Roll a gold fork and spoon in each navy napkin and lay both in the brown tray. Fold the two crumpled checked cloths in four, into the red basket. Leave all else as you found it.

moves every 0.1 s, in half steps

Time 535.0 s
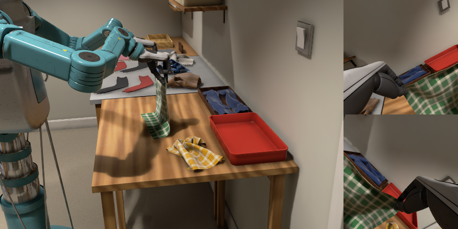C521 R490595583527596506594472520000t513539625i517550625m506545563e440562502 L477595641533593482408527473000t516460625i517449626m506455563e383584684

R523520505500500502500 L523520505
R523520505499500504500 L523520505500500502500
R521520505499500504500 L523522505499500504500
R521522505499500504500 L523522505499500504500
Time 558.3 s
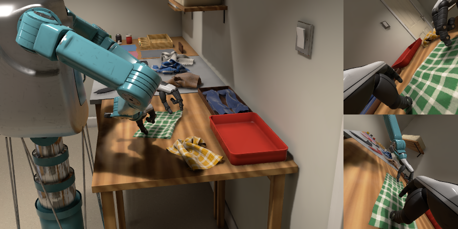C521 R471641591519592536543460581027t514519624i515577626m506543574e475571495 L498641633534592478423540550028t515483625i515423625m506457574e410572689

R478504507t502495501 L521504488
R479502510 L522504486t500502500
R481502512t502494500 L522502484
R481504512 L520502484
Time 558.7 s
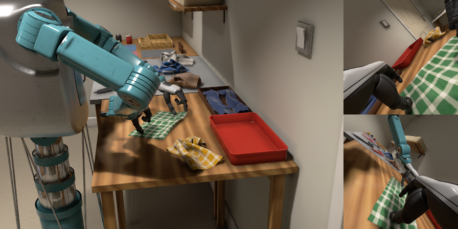C521 R467641593518592535543460581028t514517624i515577626m506543574e475573497 L502641630534592478423540550029t515484625i515423625m506457574e414572687

R481504512 L520504484
R481502512t503495500 L518504484
R482502514 L518502482
R484502515 L516502483
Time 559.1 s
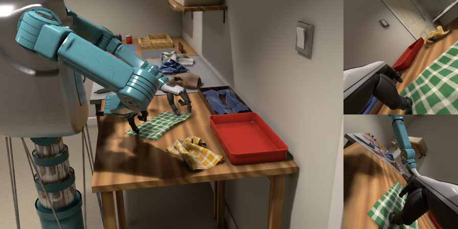C521 R463641596518592535543460581030t515515624i515577626m506543574e474575499 L506641626534592479423540550029t514484625i515423625m506457574e418573684

Rt502498501 L510502490t501500499
R497504503
hold
Rt502499500
hold
R500502502 L500502500
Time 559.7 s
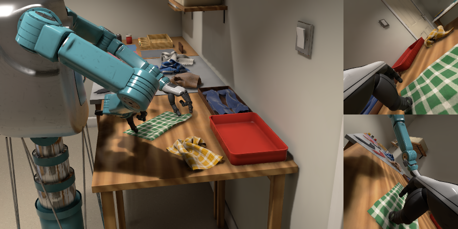C521 R463641597518592535543460581029t516516624i515577626m506543574e474576501 L507641626534591478423540550029t515484624i515423625m506457574e419573683

Rt501499500 L502504498t501499501
R494502507 L506504491
R489502512 L510504484t500500501
R486502515t500499501 L511504480
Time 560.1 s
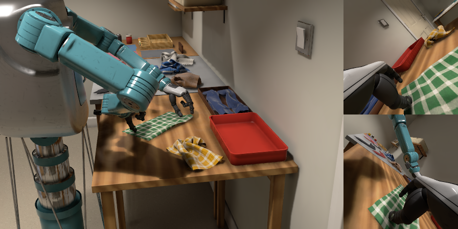C521 R461641598518592535543460581029t516516624i515577626m506543574e474577502 L508641623534591478423540550027t515482624i515423625m506457574e420574682

R488502516 L511504480
R488502516 L511502478
R488502516t500499500 L511502478t501502500
R490504516 L511502478t501503500
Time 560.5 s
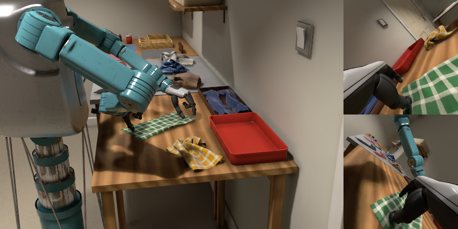C521 R458641602518592535543460581028t515517625i515577626m506543574e473578505 L510641619534592478423540550027t515482624i515423625m506457574e423575679

R490502516 L509504477
R490502516 L509504477
R492502517 L507504477
R494502519 L507504477
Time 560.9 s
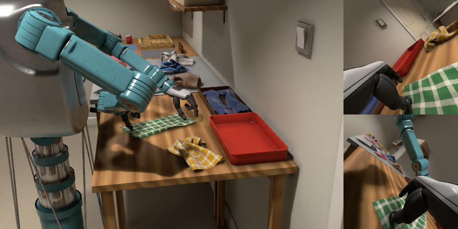C521 R456641605518592536543460581029t515517625i515577626m506543574e472580508 L512641614534591478423540550028t515483624i515423625m506457574e425577676

R494502519 L505504477t501502501
R494502517t501499500 L504504474
R494502517 L504504474
R496502520 L503504476
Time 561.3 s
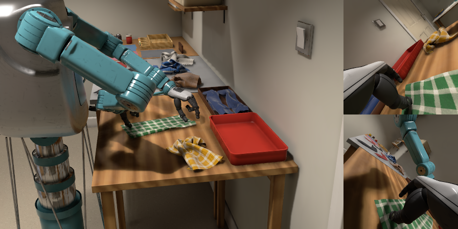C521 R455641609518592535543460581028t515517625i515577626m506543574e471581512 L513641609534592478423540550028t515483625i515423625m506457574e427578674

R498502520 L503504476
R498502520 L501504476
R498502516 L501504478
R500502510 L500504484t502502500
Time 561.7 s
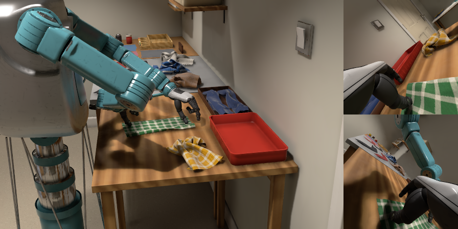C521 R454641612518592535543460581028t515517625i515577626m506543574e470582515 L513641604534592478423540550028t515483625i515423625m506457574e428580671

Rt501499499
R500502502
hold
R500498500 L500500500
R501478494e503498488 L499482504
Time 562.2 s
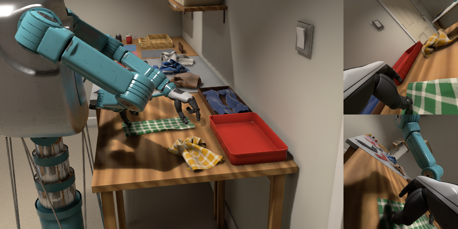C521 R454641613518592535543460581029t516516624i515577626m506543574e470582516 L513641604534592478423540550029t516484625i515423625m506457574e428580671

R505460489t500499501e503496476 L496462509t501501499
R512464476499506504500t500500501 L487464522497496503500t500499499
R520478464500514508500 L477476532496490507500t499499499
R526486457500518510500 L471486537496488509500t499499500
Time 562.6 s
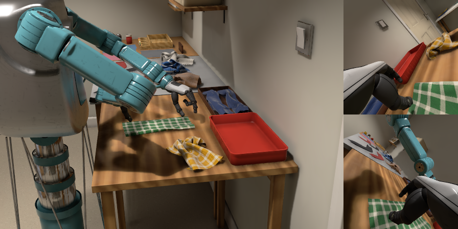C521 R457634607517592534550462578029t516516624i515577626m506543574e471581509 L510634609532592478420539545029t516484624i515423625m506457574e425576676

R527488455497518512500 L471490539495488511500
R525488454497518512500e507486461 L469492538495488511500
R527488455499518512500e507484461 L468490540495488511500
R527490455499518512500e505486460 L468490540495488511500
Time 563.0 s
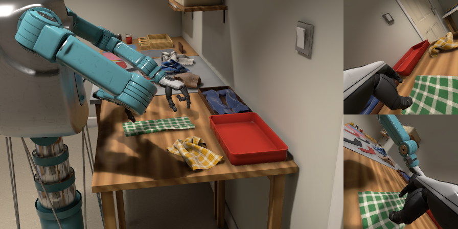C521 R463631596513594531563468571029t516516624i515577626m506543574e472579500 L503632618526594478413533536028t516483624i515423625m506457574e419573683

R528490457497518512500 L471490539495488511500
R526494467499518512500 L470492534495486511500
R525498481501520513500 L469494528495486511500
R522502493503520515500 L468500513493484513500
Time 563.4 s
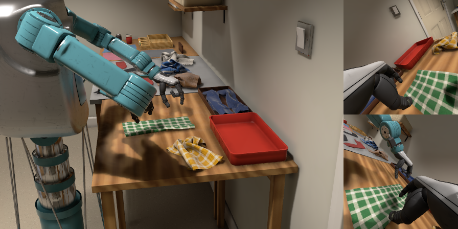C521 R467630591509595530574474562029t516516624i515577626m506543574e472577494 L497631624521595477408527527028t516483624i515423625m506457574e412571689

R523504499503520515500 L467504499491482512500
R522506501503520515500 L466504495491482512500
R522506503503522515500 L469504493491482514500
R522506503503522515500e501500506 L469506493489482514500
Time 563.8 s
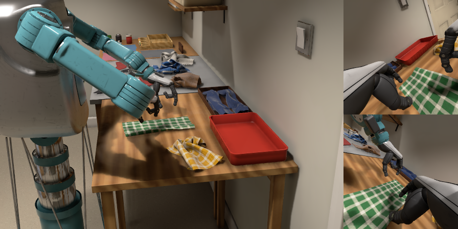C521 R472631591502595531585482549029t516516624i515577626m506543574e471578494 L490631624515595473403519513028t516483624i515423625m506457574e408573689

R522504501505520515500 L467506493489482514500
R524504501505520515500 L466506495491482514500
R522508503503522515500t499501500 L469508493491480512500e487506501
R521514509505522513500 L470514489489480512500
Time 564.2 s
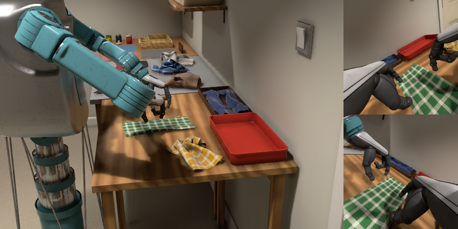C521 R477633591496594534594492533029t515517624i515577626m506543574e471579495 L481633622510594467401509495028t516483624i515423625m506457574e404574690

R517522514505522513500 L471522483489482512500
R516528518508522512500 L475530476487482511500
R514528518508520510500 L479530475488484510500
R510520510505512507500 L485520484493490505500
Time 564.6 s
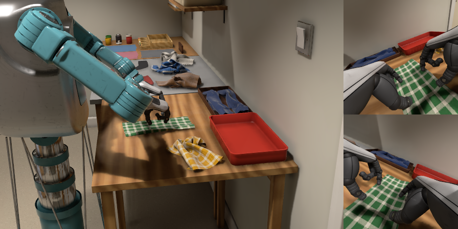C521 R481639595493591540598499518028t515517624i515577626m506543574e468584499 L476639617507591460401500483028t516483624i515423625m506457574e402580687

L495508495
hold
hold
R498508500 L500508500
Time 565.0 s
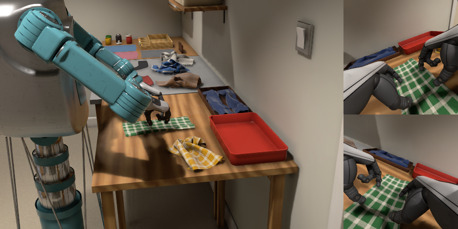C521 R481639595493591540598500518028t515517624i515577626m506543574e468584499 L476639616508591459402501482028t516483624i515423625m506457574e401581686

R498518500 L500518500502500502500
R500522500e499504504 L502522500
R500520500 L502520498
R500512500
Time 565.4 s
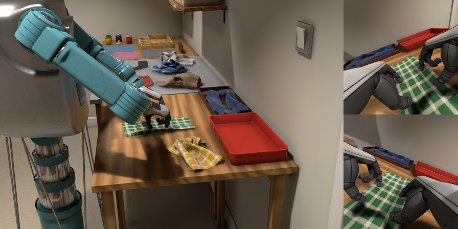C521 R481643595493591540598500518028t515517624i515577626m506543574e467585500 L476644616507591460402499482028t516483624i515423625m506457574e402582685

hold
L500500500
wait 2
R500502500 L500502500
R500504500 L500504500
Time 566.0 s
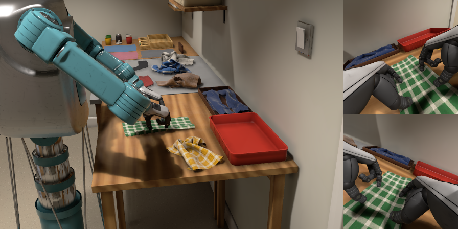C521 R481644595493591540598500518028t515517624i515577626m506543574e467585500 L476644616507591460402500482028t516483624i515423625m506457574e401583685

R500506500 L500506500
R500506500 L500506500
R500506500 L500506500
R500508500
Lt499500500
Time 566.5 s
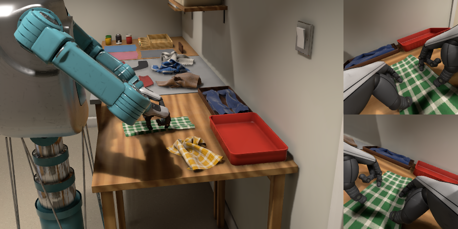C521 R481644595493591540598500518028t515517624i515577626m506543574e467586500 L476644616507591460402500482028t516483624i515423625m506457574e401583685

hold
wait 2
Rt500505500i500495500 Lt500496500i500504500
R502506500 L502504500
Ri500495500 L504506501
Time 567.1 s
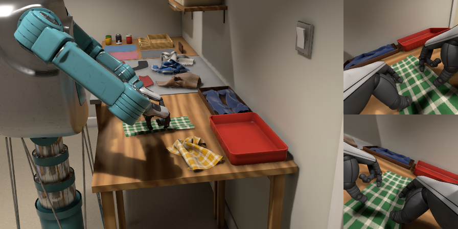C521 R481644595493591540598500518025t516519625i515573626m506543574e467586500 L476644616507591460402500482025t516481624i515426625m506457574e401583685

R504506501t500505500i500494500 Lt499496500i499504500
R504506499t500505500 L503504503i500504500
R506506499i500494500 L504504501t499496500
Rt499505500i500494500 L504504501t499496500i500504500
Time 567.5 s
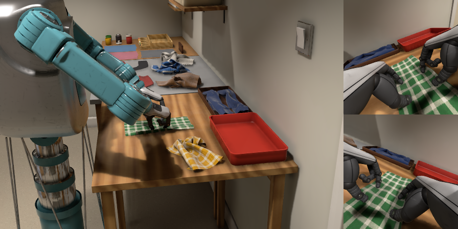C521 R482644596493591541598500518020t516521625i516568626m506543574e467586500 L477644616507591460402500482021t516479624i515429625m506457574e402583685

R504506501498500500500t499506500i500494500 L504504501t499496500i500504500
R504506499i500494500 L504506501t499496500
R504506499t499506500i500493500 L504504501t499495500i500504500
R504506499t498507499i500493499 L504504501i500504500
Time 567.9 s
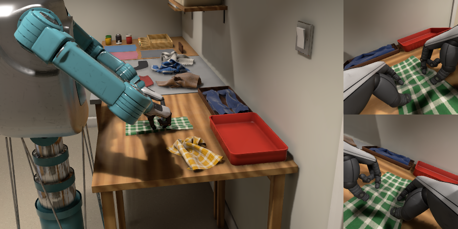C521 R482644596493591540598500518012t517526625i516561626m506543574e467585500 L478644617507591460402500482016t516476625i516433625m506457574e402583684

R504506499t498507499i500493499 L504504501t499495500i500504500
R504506499t499507499i501493499 L504506501t499495500i500504500
R506506499 L504506501t499495500i500504500
R506506499t498506500i500496501 L504504501t499494500i500504500
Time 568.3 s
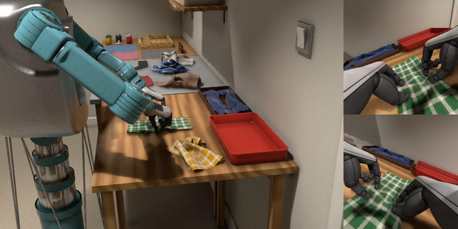C521 R483644596493591540598500518004t517530625i516554625m506543574e467585500 L479644617507591460402500482010t517472625i516438625m506457574e403583684

R506506499i500496501 L506506501t498494499i500504500
R506506499t498506500i500496500 Lt498494499i500505500
R506506499t498508499i501494498 L503506503t498494499i500505500
R508506500t498509499 L503506503i501505500
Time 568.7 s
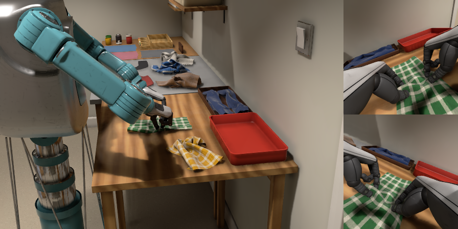C521 R483644596492591540598500518000t517534625i517549625m506543574e468585500 L480644617507591460402500482001t516466624i516443626m506457574e403583684

Rt498509499 L503506503t499496500i501505500
Lt499496500i501505500
R504506499t498509499 Lt499495500i500506499
Rt498510499 Lt499499500i501507499
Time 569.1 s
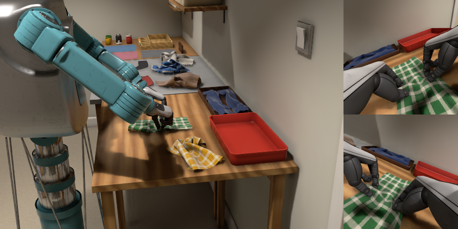C521 R484644596493591540598500518000t517536626i517550625m506543574e468585500 L480644617507591460402500482000t516465625i516445626m506457574e404583684

Rt498511498 Lt499497499i500504499
Ri500501500 L500506500t499493498i501507498m500500499
Rt499511496i501496499 L500506500t500488496i502511496m500500497
Rt499514495i502491497m500500497 Lt500487496i502512496
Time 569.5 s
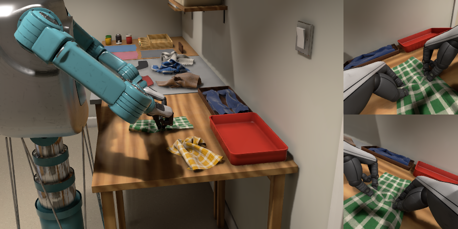C521 R484644596493591540598500518000t517539626i517553626m506543574e468585500 L480644617507591460402500482000t516463624i517448626m506456572e404583684

Rt499514495 Lt500490497m500500497
Rm500500497 Lm500500497
Ri501490496m500500497 Lm500500497
Rm500500497 Lm500500497
Rt499519493i502486494m500500497 Lt501485495i503515494m500500497
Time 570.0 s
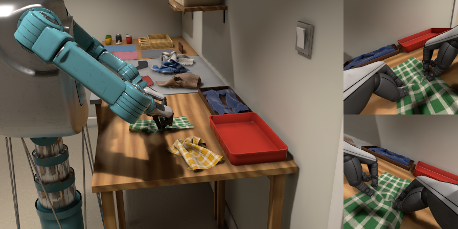C521 R484644596493591540598500518000t517539626i517552626m506544569e468585500 L480644617507591460402500482000t516463624i516448626m506456568e404583684

Rt500520492i503484493m500500497 Lt501483494i503517493m500500497
Rt500520492m500500497 Lm500500497
Rt499520492i501483493m500500497 Lm500500497
Ri496484493m500500497 Lm500499498
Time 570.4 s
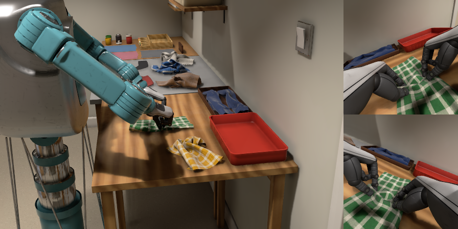C521 R484644596493591540598500518000t518540625i522552626m506544565e468585500 L480645617507591460402500482000t517463624i520448626m506456565e404583684

Rm500501498 Lm500499498
Rm500501498
Rm500501499
hold
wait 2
